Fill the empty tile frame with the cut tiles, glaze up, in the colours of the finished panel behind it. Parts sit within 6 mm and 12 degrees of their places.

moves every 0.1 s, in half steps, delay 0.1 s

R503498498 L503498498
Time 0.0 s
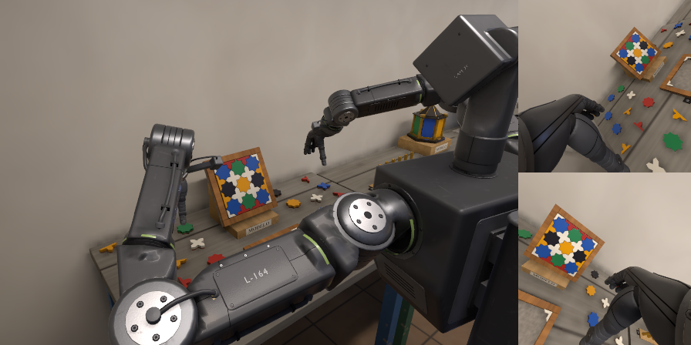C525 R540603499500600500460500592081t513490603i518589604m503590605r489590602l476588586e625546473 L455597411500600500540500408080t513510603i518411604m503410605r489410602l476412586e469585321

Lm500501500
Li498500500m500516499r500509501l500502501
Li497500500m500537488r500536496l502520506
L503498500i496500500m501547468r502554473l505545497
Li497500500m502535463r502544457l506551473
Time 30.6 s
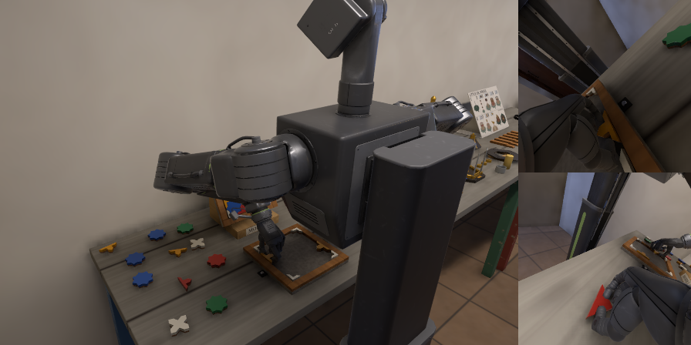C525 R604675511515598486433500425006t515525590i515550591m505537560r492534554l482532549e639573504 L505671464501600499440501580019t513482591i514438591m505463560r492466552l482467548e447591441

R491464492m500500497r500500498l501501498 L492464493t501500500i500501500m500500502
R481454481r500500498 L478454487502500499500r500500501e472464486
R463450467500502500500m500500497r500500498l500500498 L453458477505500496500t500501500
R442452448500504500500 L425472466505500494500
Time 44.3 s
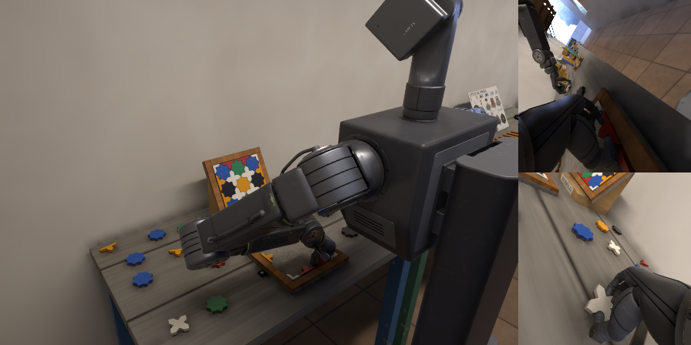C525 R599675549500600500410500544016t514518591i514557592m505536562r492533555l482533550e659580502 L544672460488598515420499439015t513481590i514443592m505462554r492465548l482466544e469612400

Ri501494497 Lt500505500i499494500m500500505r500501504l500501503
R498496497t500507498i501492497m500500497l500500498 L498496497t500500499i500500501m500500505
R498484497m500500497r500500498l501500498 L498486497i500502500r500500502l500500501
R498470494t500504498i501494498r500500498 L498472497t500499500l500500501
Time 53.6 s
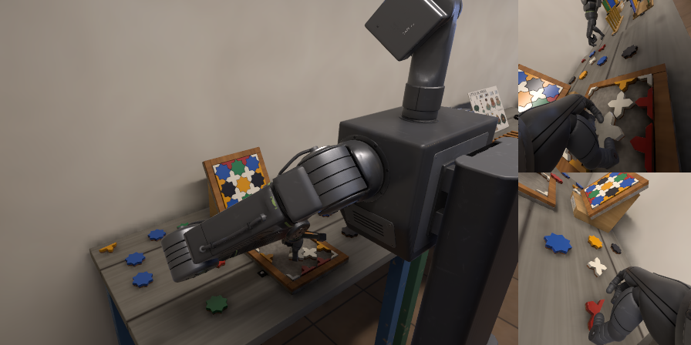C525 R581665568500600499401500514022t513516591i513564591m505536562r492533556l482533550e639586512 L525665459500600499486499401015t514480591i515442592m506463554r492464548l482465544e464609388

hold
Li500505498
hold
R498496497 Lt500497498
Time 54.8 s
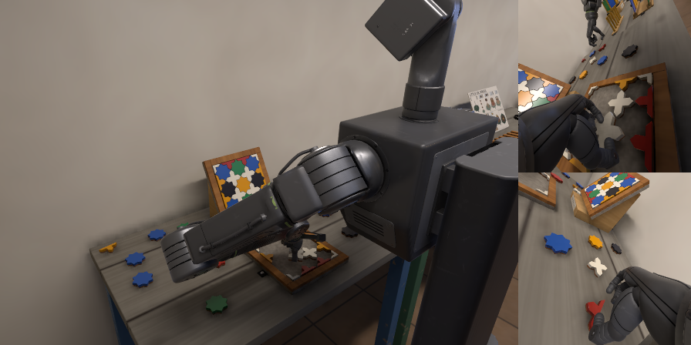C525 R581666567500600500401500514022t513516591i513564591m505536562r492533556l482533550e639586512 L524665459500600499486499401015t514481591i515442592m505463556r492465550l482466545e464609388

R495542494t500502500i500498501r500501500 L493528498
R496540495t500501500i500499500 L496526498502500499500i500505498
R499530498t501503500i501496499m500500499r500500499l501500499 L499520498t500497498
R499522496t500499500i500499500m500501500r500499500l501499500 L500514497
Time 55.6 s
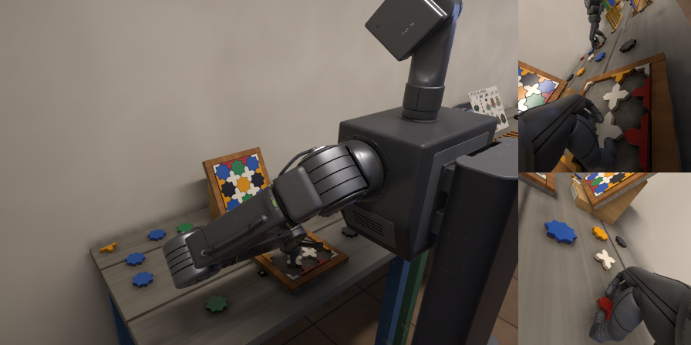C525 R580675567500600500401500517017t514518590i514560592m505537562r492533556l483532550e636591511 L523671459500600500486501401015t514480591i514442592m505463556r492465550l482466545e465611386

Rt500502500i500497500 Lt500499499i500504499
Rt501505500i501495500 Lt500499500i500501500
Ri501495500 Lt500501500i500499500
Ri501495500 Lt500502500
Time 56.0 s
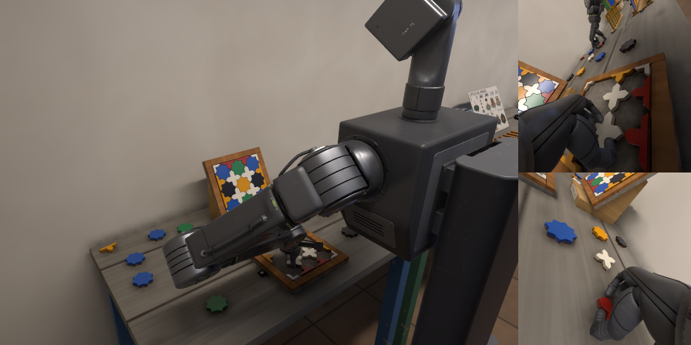C525 R580675567500600500401500517013t514521590i514556592m505536562r492534556l483532550e636591511 L523671459500600500486501401015t514480591i514442592m505463556r492465550l482466545e465611386

Rt500502500i500495500 Lt500502500i500498500
Rt500502500i500495500 Lt500503500i500497500
Rt500502500i501495500 Lt499503500i499495500
Rt500499500i500499500 Lt500502500m500500503r500501502l500501502
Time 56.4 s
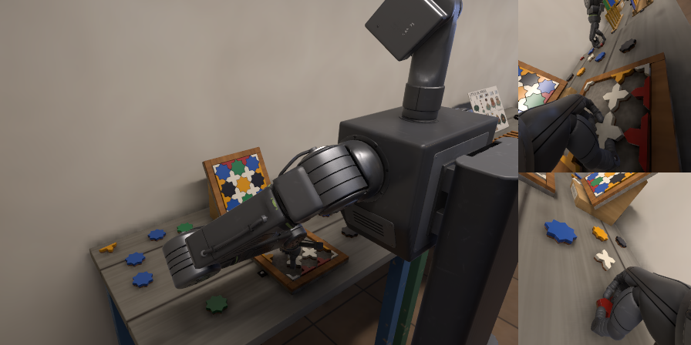C525 R580675567500600500401500517007t515524591i515551592m505536562r492534556l483532550e636591511 L523671459500600500486501401019t513483591i514439592m505463556r492465550l482466545e465611386

Rt500502499i500497498m500500499r500500499l500501499 Li499498499m500500505r500502503l500502502
Rt501505498i501495497m500500497r500500497l500500498 Li500500499r500502503l500502502
R499496498t500506497i501494496 L500498497m500500503r500501502l500500501
R499484498m500500497r500500497l500500498 L500486497r500500502l501500501
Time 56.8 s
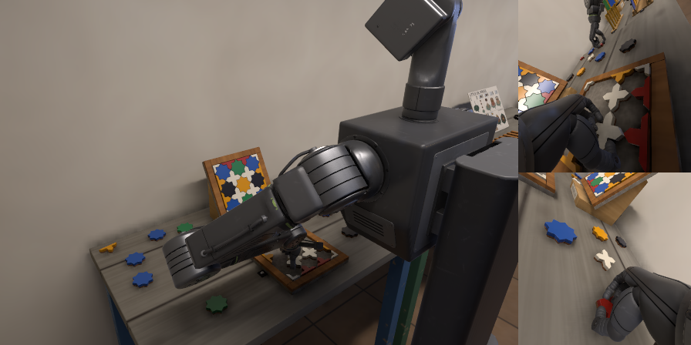C525 R580675567500600500401500517006t515525590i515550592m506536560r492534554l482533549e636591511 L523671459500600500486501401022t513485591i513436592m505463561r492467553l482468547e465611386

R499470496t500507498i501493497m500500497l501500498 L498472497m500500501l501500501
R493458483500498500500r500500498 L485458496503492500500l500500501
R485450466500494500500m500500497r500500498l501500498 L466452495503482500500r500500501l500500501
R469446441500488497500 L439462495505466504500e484478472
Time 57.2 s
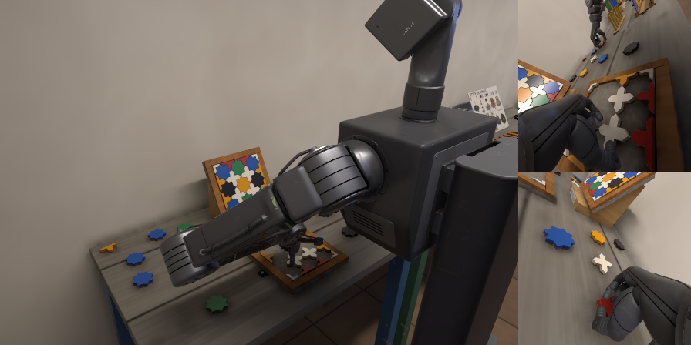C525 R579670566500600500401500516006t515525590i515550592m506536557r492533552l483533547e638589512 L522667459500600501488501401022t514485591i513436591m505463562r492467554l482468548e464610385

R457448418499484496500m500500497r500500498l500500498 L414474494506452505500r500499501l500500501
R447462398498478494500e517460503 L394488494509440506500
R439480383500476493500e502472506 L380494492511432504500l500499501
R434492377498472491500m500501499r499501498l500501499e492476509 L372498492512428503500
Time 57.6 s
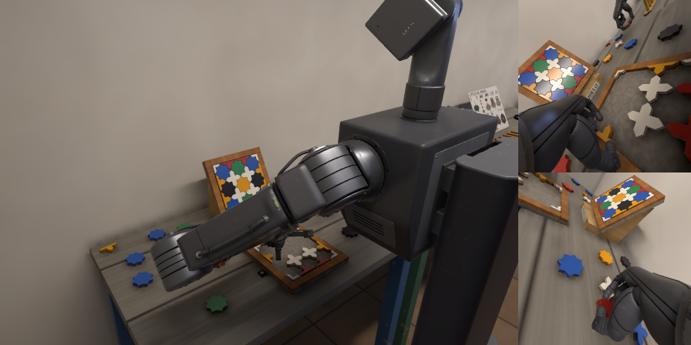C525 R571662550504600501400504505006t515525590i515550592m506537554r492533549l483533545e643581512 L505662459497600505521506402022t514485591i513436591m505463562r492466555l482468549e462606377

R432496374498472491500 L368500493514426505500
R432496374498472491500 L367502491515426504500
R434498373500472493500 L367500491515426504500e501494477
R434498373501472494500r500501499l500501499 L367500491517426503500e499494486
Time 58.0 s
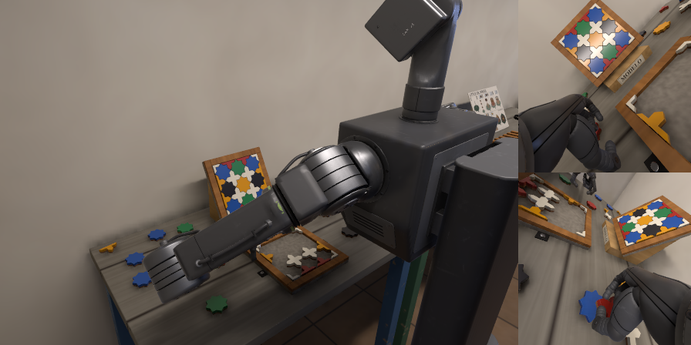C525 R561662532508600501401508491006t515525590i515550592m506537553r492534548l482534544e641579513 L485663458493599510555512417022t514485591i513436591m505463562r492466555l482467550e461605372

R434498373500472497500 L370500492518426501500e501496494
R435498374499474498500 L370500492517426500500
R436498376498474501500 L368500493519426499500
R438500375498472504500 L368500493520426497500
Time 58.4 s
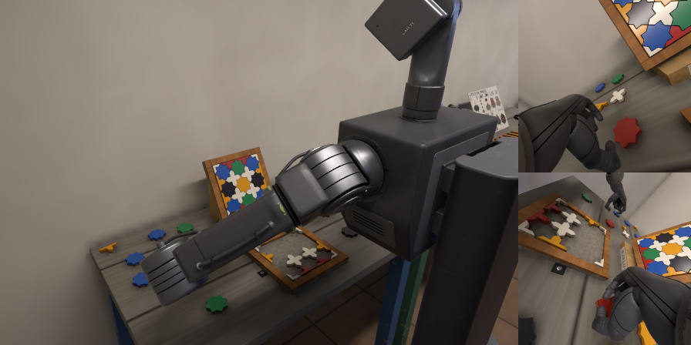C525 R549662511510599503404511475006t515525590i515550592m506537553r492535547l482535543e633579516 L463662457488598516584518449022t514485591i513436591m505463562r492466555l482467550e461604370

R436500373498472507500 L368500493520428497500
R436500373496472508500 L370500492522428496500
R436498376496474508500e420530502 L370500492522428493500e501508532
R437500377496474508500 L370500492522428493500e500508540
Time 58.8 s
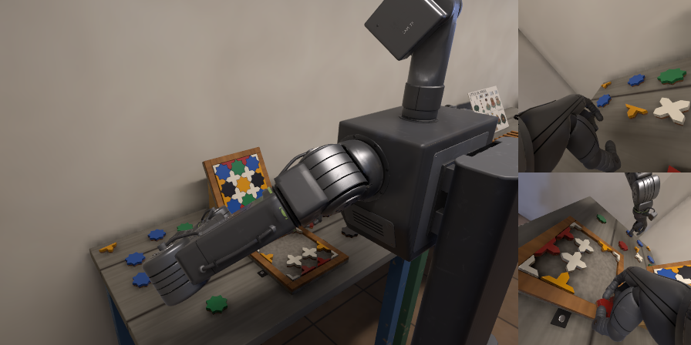C525 R538662490506600504409507460006t515525590i515550592m506537553r492535547l482535543e622583517 L440663457483596521598520491022t514485591i513436591m505463562r492466555l482467550e462606371

R437500377494474509500 L369500494524428492500e501508549
R443500385494474509500 L369500494524428492500
R450500398495478506500 L374500494526430491500
R462502421496482505500 L382500495524436489500
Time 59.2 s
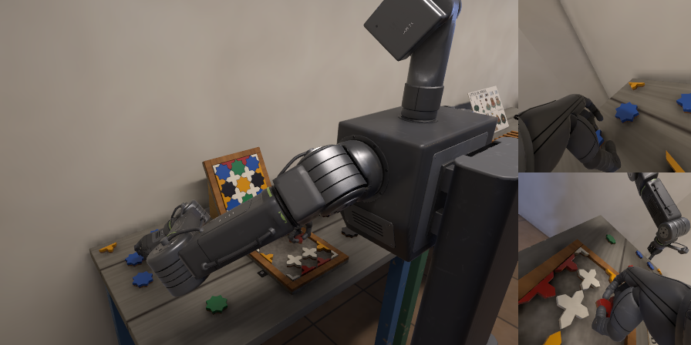C525 R527662470502600502416502446006t515525590i515550592m506537553r492535547l482535543e608589516 L418663456478594526593513533022t514485591i513436591m505463562r492466555l482467550e462607378

R475506442498488504500 L396500494523444491500
R487508465500492503500 L422502495517456493500
R494508482 L446506498512468496500
R500506493 L469508498508480497500
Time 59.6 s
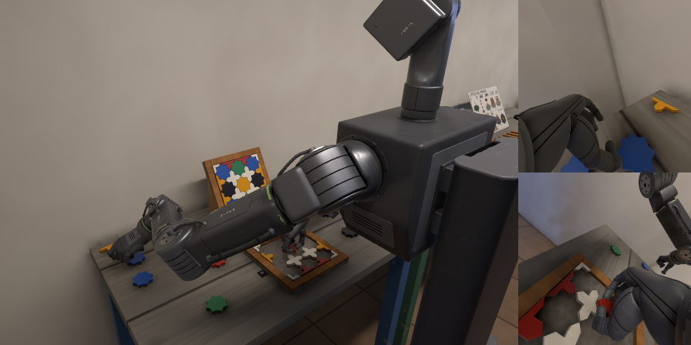C525 R522664461500600501420500440006t515525590i515550592m506537553r492535547l482535543e598594514 L399663455474592530578501563022t514485591i513436591m505463562r492466555l482467550e463607391

L484508499
hold
L502502499501498502500
hold
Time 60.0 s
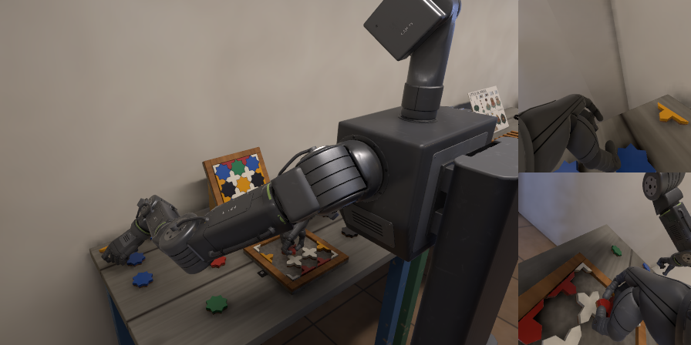C525 R522664460500600501420500440006t515525590i515550592m506537553r492535547l482535543e598594514 L397665455474592530575499566022t514485591i513436591m505463562r492466555l482467550e464607394

L503498500
hold
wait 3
R504500499 L504496499
R506500501 L506496501
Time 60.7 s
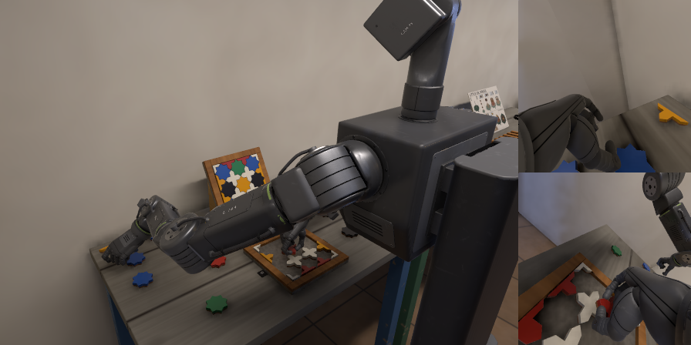C525 R522664461500600501420500440006t515525590i515550592m506537553r492535547l482535543e598594514 L397665456473591530575500567022t514485591i513436591m505463562r492466555l482467550e464607394

hold
hold
hold
hold
B503500500
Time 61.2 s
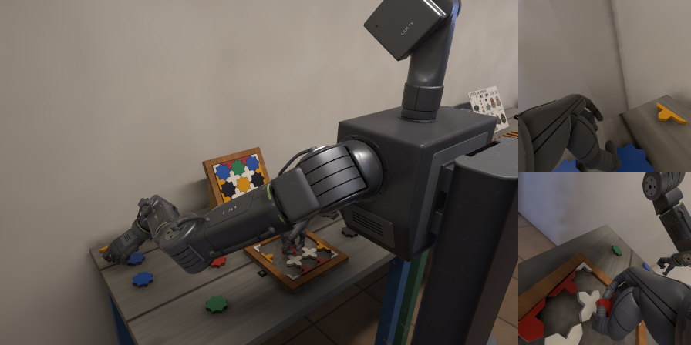C525 R523664461500600501420500440006t515525590i515550592m506537553r492535547l482535543e599594514 L397665456473591530575500567022t514485591i513436591m505463562r492466555l482467550e464607394

B513500500
B526501500
B536501500
B541501500
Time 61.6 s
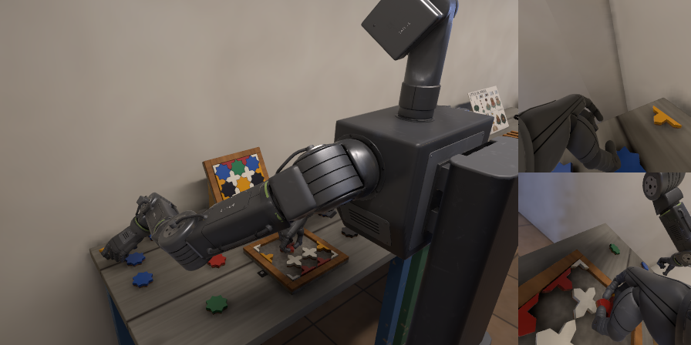C525 R520664464499600501420500440006t515525590i515550592m506537553r492535547l482535543e595594518 L395664459473591531575500567022t514485591i513436591m505463562r492466555l482467550e461607399

B541501500
B534501500
B523500500
hold
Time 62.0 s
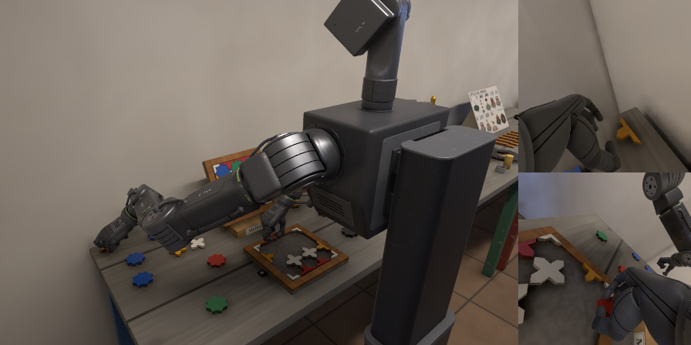C525 R507665480500600500420500440006t515525590i515550592m506537553r492535547l482535543e584594533 L382665475473592530575500567022t514485591i513436591m505463562r492466555l482467550e449607413

hold
hold
L503498498
hold
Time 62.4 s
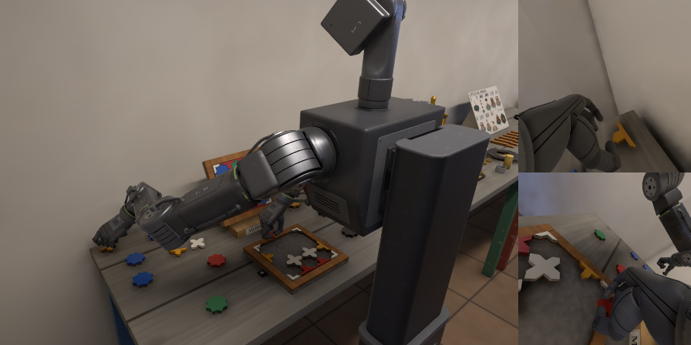C525 R508664480499600501420500440006t515525590i515550592m506537553r492535547l482535543e584594533 L383664475473591531574500567022t514485591i513436591m505463562r492466555l482467550e449607413

hold
hold
hold
hold
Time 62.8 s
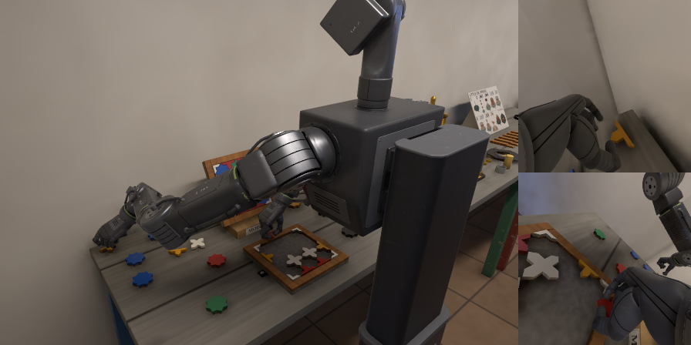C525 R507664481500600500420500440006t515525590i515550592m506537553r492535547l482535543e583594533 L382665476473591530575500567022t514485591i513436591m505463562r492466555l482467550e449607413

hold
hold
hold
R502512496500502500500 L490518507500492500500t500499500i500501500
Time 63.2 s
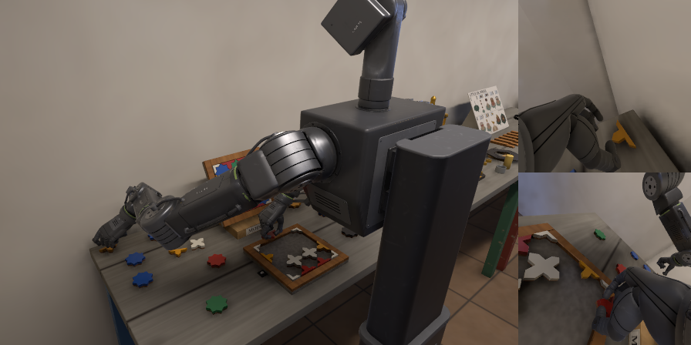C525 R507664480500600501420500440006t515525590i515550592m506537553r492535547l482535543e583594533 L382665475473591530575500567022t514485591i513436591m505463562r492466555l482467550e449607413

R502526493498502501500 L482534513500486500500t500496499i500504499r500500499l500500499
R502534493498502501500 L483544515500486500500t500497500i500502500r500500501l501500500
R502532496 L491540512498490501500t500498500r499500500
R503526498 L498532507t500497499i500503499m500500499r500500499l500500499
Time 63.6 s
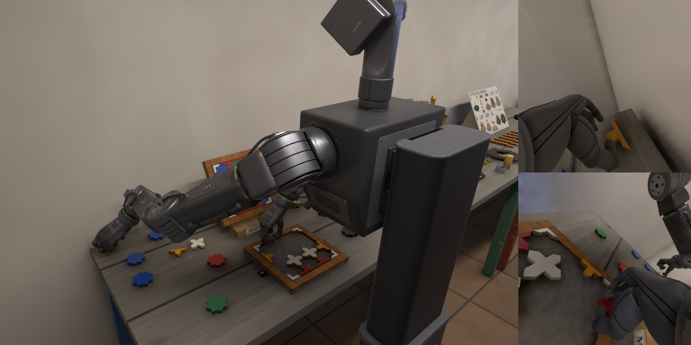C525 R507668480499600500419499441006t515525590i515550592m506537553r492535547l482535543e583597532 L379670477472592529570499571018t514482590i514439591m505463562r492466555l482467550e452608424

R503518498 L500522500t500501500i500501500m500500501r500501500l500500501
Lt500499499i500503499m500501500r500500499l499500500
L503504498t500501501i500499501m500500501r500500501l500500501
hold
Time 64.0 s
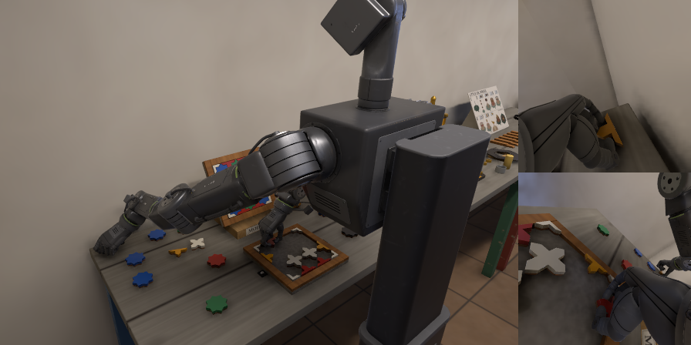C525 R507671479499600500419499441006t515525591i515550592m506537553r492535547l482535543e583599531 L379674478471592528569500572016t514481590i514441591m505464562r492466555l482467550e454607428

R502500499
hold
hold
Rt501503499i501496498r500501500 Lt501495500i500505500
Rt500501500i500499500r500500499
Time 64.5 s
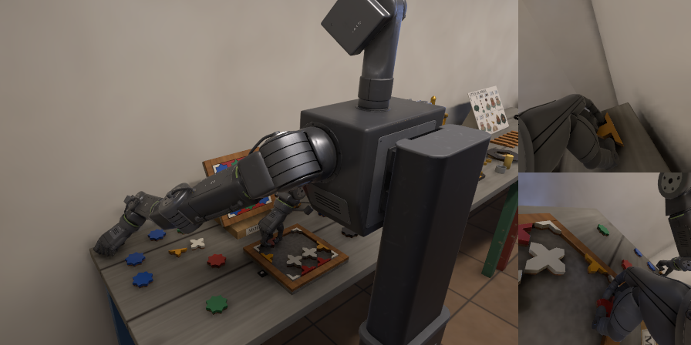C525 R507671479499600500419499441006t515525591i515550592m506537553r492535547l482535543e583599531 L379675478471592528569500572017t514481591i514440592m505463563r492466556l482467550e454607429

Rt500499500i500501500r500499500 Li501505500
Rt500498500i500502500r500499500 Li501505500
Rt500497500i500503500 Lt500499500i500505500
Rt499497500i499503500r500501500 Lt500498500i500505500
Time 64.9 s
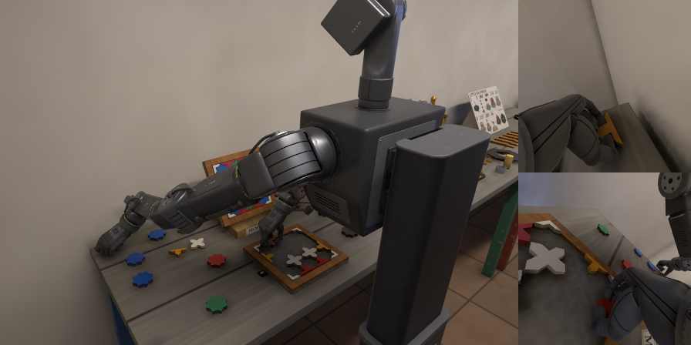C525 R507671479499600500419499441009t515523591i515552592m506537553r492534547l482535543e583599531 L379675478471592528569500572008t514476591i515447592m505463563r492466556l482467550e454607429

Rt499494500i499508500m500499503r500500503l500500502 Lt500497500i500505500
Rt499496500i499507499m500500505r500499503l500499503 Lt500500499i500501499
Rt500498500m500500505r500499506l500498505 Lt501498498i501503498m500500499r500500499l500500499
Rm500500505 Lt500495497i501506496m500500497r500500497l501500498
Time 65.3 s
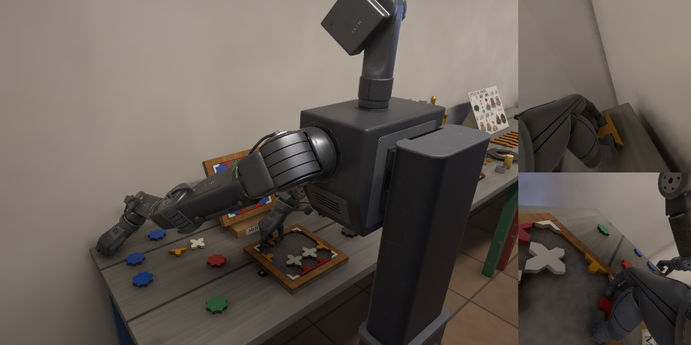C525 R507671479499600500419499441018t514518591i514560591m506537558r492533551l482534546e583599531 L379675478471592528569500572007t514476591i515449592m505463562r492466555l482467550e454607428

R502492499m500499504l500500502 L504490499t500494497
R502478499r500500502l501500501 L504476499t500493497i501507497m500500497l501500498
R508464504500504500500m500500502l501500501 L508462497501504502500m500500497r500500498l501500498
R517454517500512500500r500500502 L514452495501512502500t501494498r500500498
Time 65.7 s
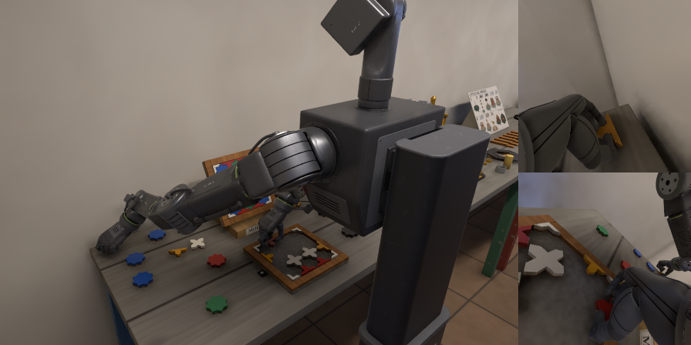C525 R507670479499600500419499441017t514518591i514560591m506536561r492533554l482533548e583598531 L379673478471592528569500572006t514475590i515450592m506463559r492466553l483467548e454608427

R533458538502522499500l500500501 L526448491502526499500m500500497r500500498l500500498
R548472562505532496500l500500501 L541450488502542499500
R562486584506544491500 L554458485502556496500m500500498r500500498l500500498e471490380
R569492601507552485500 L563474484502568496500m500500498r500500498
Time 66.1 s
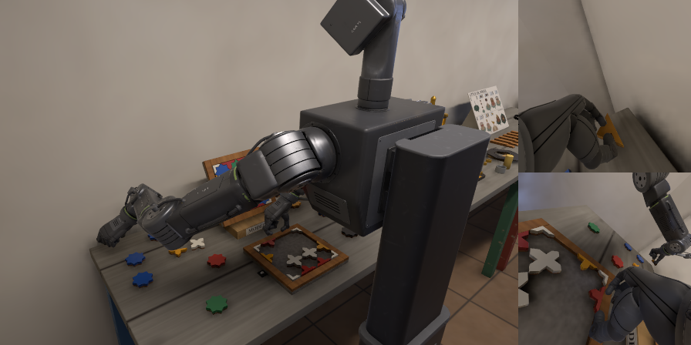C525 R513663487500600501412501453018t514518591i514560591m506537562r492533556l482533550e591595533 L383665477476591533580500560006t515475590i515450592m506463556r492467551l482467546e449608414

R573494613504556482500 L570488483502576493500
R571494619502558479500e575464504 L571496482502578493500
R570494625498560477500 L571498482501580492500m500499498r500499499l500499499
R566494627493560478500 L570498483501580492500
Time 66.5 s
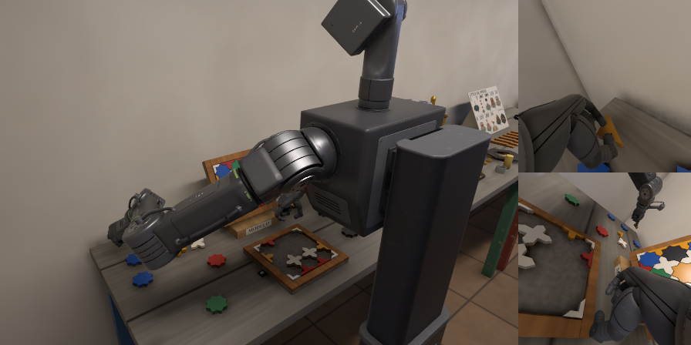C525 R525663506512599501402512484018t514518591i514560591m506537562r492533556l482533550e607592534 L395663474494591540598497522006t515475590i515450592m506463554r492467549l482467544e446605394

R565496629490560480500 L569498486500580490500
R563496630488558487500 L569496486500580490500
R560498632485558493500 L569496486498580491500r499499499l500499499
R558498636486558501500 L569496486498580491500
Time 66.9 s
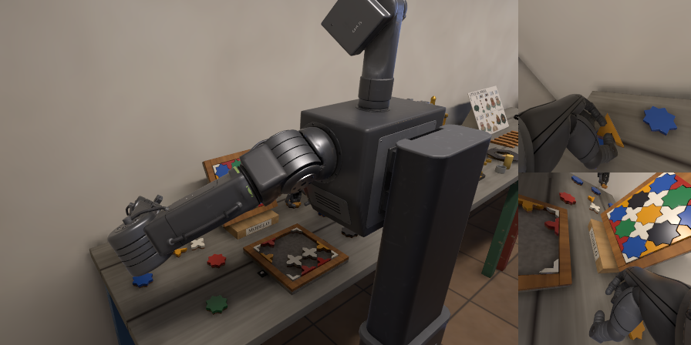C525 R536662527520597489404522517018t514518591i514560591m506537562r492533556l482533550e617586534 L407663472517591537597491476006t515475590i515450592m506462552r492466548l482466544e444599382

R555498636486558508500 L568496487498580491500
R552500638489560516500e534486490 L568496487497580492500
R549502638494562522500 L569496489498578494500
R545502638497562527500 L570496491496578495500r500499499
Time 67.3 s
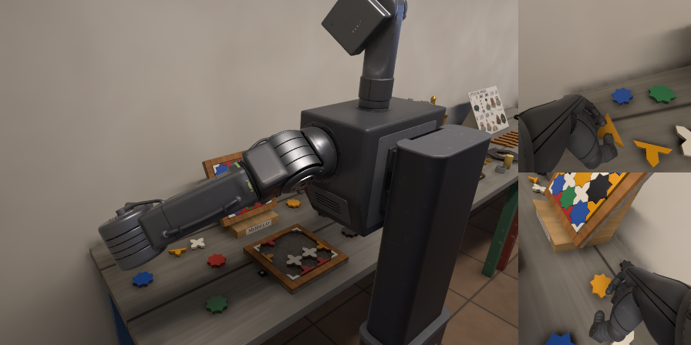C525 R544662550509596475414520547018t514518591i514560591m506537562r492533556l482533550e625583532 L419663469535591522576486436006t515475590i515450592m506462552r491465547l482465543e443592378

R539502638501564529500 L570498491496578495500
R535504638503566530500 L570496491496578495500
R529504637507568530500 L570496491498578497500
R524506637507568527500 L573496491498578497500
